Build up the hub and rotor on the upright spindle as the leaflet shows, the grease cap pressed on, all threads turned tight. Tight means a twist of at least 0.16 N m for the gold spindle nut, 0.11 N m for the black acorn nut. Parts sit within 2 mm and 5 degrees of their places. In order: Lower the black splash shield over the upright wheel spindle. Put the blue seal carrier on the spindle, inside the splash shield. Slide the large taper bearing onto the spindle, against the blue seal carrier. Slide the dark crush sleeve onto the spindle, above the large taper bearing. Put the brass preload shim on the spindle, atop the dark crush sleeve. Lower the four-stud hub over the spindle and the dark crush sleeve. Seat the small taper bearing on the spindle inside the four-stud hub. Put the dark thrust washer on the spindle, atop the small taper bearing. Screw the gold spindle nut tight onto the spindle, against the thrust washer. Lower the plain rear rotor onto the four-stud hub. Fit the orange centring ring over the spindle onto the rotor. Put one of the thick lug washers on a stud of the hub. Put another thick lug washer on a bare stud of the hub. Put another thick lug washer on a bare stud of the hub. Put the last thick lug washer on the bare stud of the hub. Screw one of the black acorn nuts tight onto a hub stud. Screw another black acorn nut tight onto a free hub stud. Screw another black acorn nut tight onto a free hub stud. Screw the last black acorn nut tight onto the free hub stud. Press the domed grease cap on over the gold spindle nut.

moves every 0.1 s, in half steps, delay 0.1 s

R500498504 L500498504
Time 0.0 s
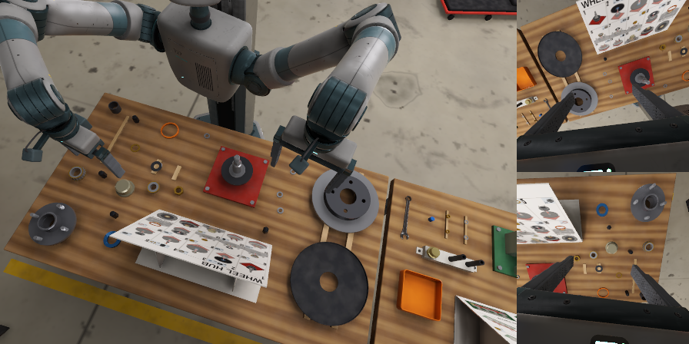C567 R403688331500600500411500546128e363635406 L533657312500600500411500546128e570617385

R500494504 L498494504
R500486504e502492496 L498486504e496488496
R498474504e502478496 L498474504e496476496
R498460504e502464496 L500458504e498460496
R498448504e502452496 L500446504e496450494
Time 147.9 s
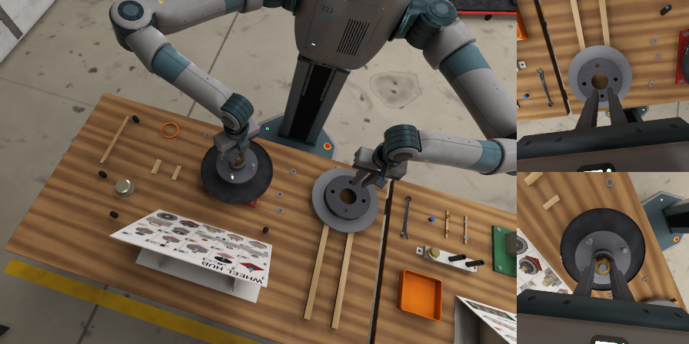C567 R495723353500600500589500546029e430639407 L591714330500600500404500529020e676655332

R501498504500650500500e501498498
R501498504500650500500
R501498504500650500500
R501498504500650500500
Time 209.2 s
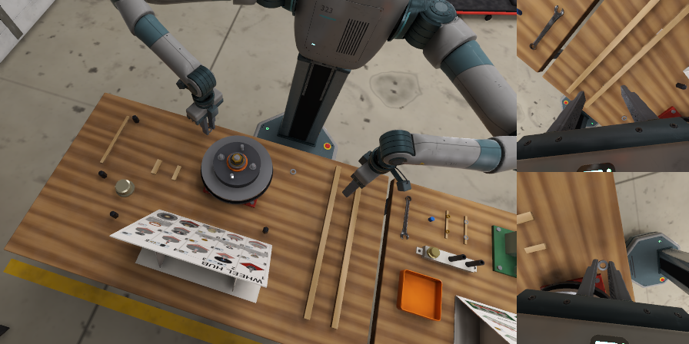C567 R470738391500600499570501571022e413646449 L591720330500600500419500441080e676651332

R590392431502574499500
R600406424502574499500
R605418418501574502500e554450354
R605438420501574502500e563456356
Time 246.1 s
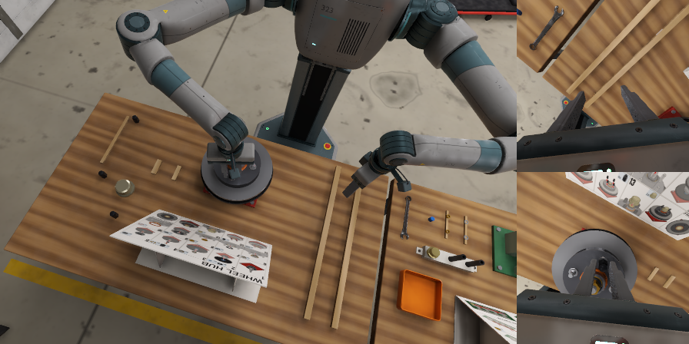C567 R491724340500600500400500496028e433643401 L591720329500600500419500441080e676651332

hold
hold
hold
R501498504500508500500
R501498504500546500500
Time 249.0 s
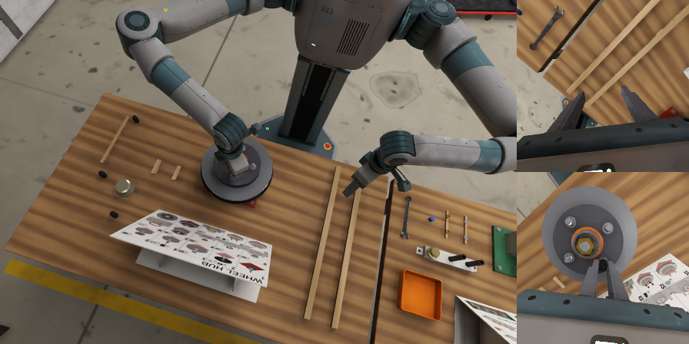C567 R491724340500600500539500408018e433642401 L591720329500600500419500441080e676651332

R500498500500644500500
R500498500500606500500
hold
hold
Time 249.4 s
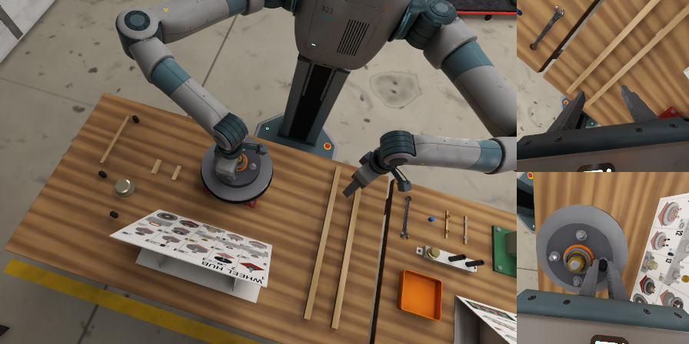C567 R491724340500600500461500408018e434641401 L591720329500600500419500441080e676651332

hold
hold
hold
R501498502500500500510
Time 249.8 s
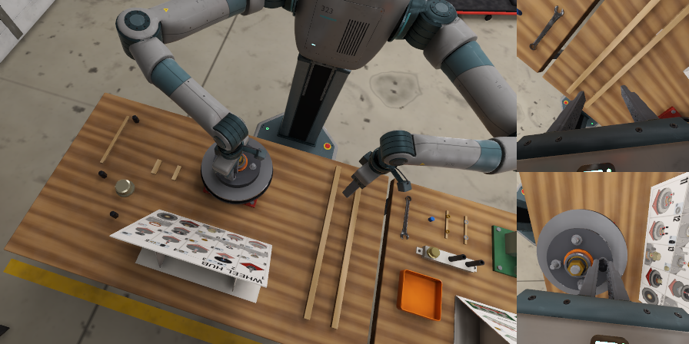C567 R491724340500600500455500411018e434641401 L591720329500600500419500441080e676651332

hold
R501498502500492500500
R501498504500456500500
R501498504500412500500
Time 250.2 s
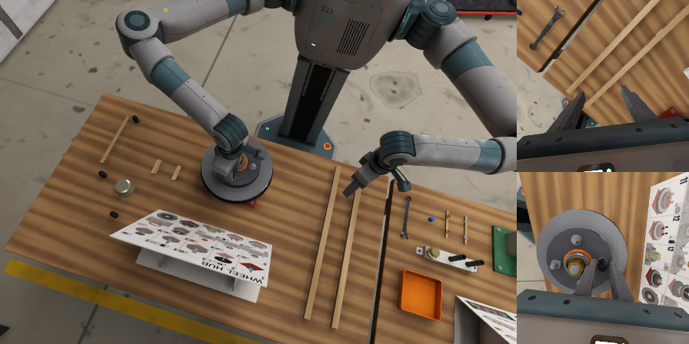C567 R491724340500600500455500411028e434641401 L591720329500600500419500441080e676651332

R501498502500378500500
R501498502500360500500e501504498
R499498502498354501500
R501498502498350501500
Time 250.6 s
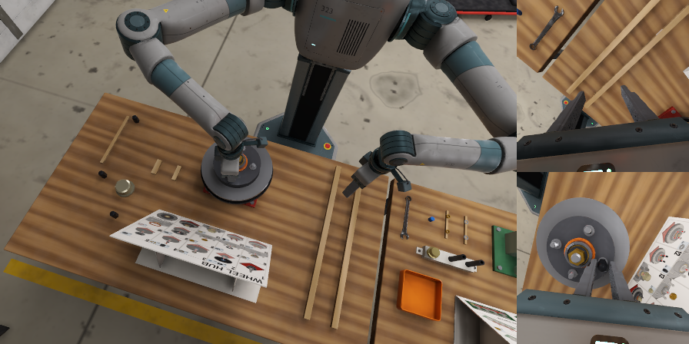C567 R491724340500600500517500401028e433642401 L591720329500600500419500441080e676651332

R501498502500350500500e501502498
R501498502500350500500
R501498502500350500500
R501500504500350500500e500500500
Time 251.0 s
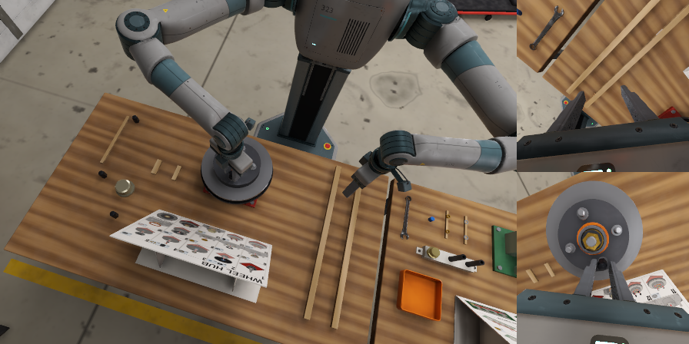C567 R491724339500600500577500436028e433642401 L591720329500600500419500441080e676651332

R501498504500350500500
R501498504500352500500
R501496502500352500500
R501498502500350500500e501502498
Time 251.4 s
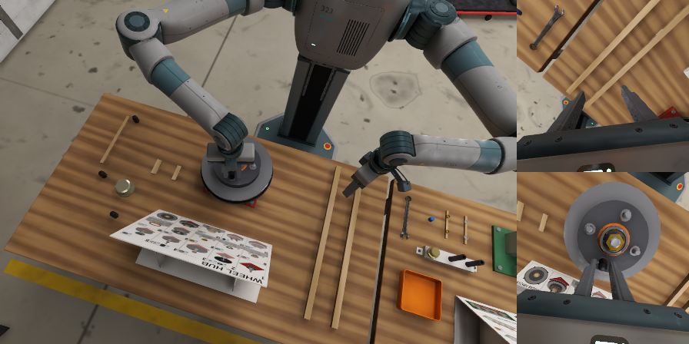C567 R491724340500600500598500521028e433642401 L591720329500600500419500441080e676651332

R499498502500350500500
R501498502500350500500
R501498502500350500500
R501498502500350500500e505500494
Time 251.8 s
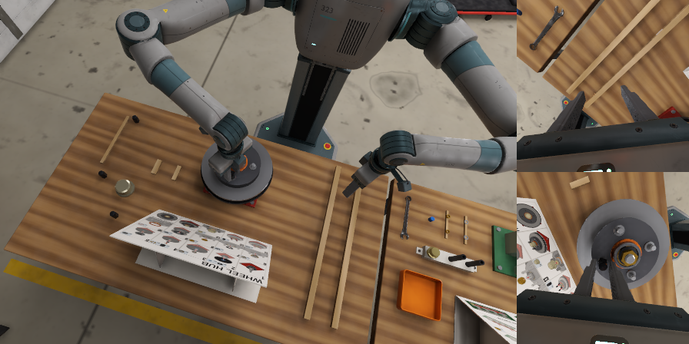C567 R491724340500600500553500585028e433643401 L591720329500600500419500441080e676651332

R501498502500350500500
R501498502500350500500
R501498504500350500500
R501498504500350500500e505500494
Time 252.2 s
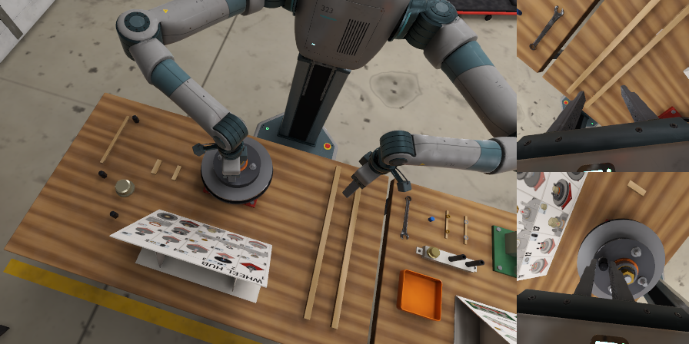C567 R491724340500600500475500597028e433643401 L591720329500600500419500441080e676651332

R501498502500352500500
R501498502500352500500
R501498502500350500500
R501498502500358500500
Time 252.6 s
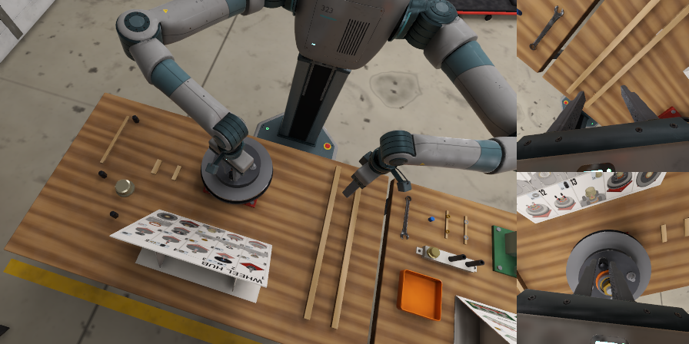C567 R491724340500600500413500549028e433643401 L591720329500600500419500441080e676651332

R501498502500394500500
hold
hold
R501498502500490500472
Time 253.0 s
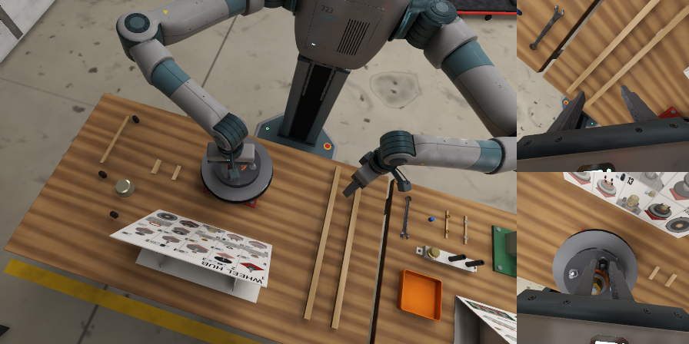C567 R491724340500600500400500499028e433643401 L591720329500600500419500441080e676651332

hold
hold
hold
R501498504500508500500e503494497
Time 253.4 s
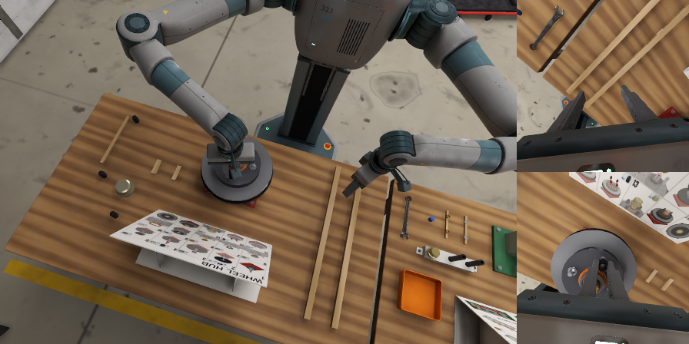C567 R491724340500600500400500494018e433643401 L591720329500600500419500441080e676651332

R501498504500546500500
R501498504500588500500
R501498502500622500500
R501498504500640500500
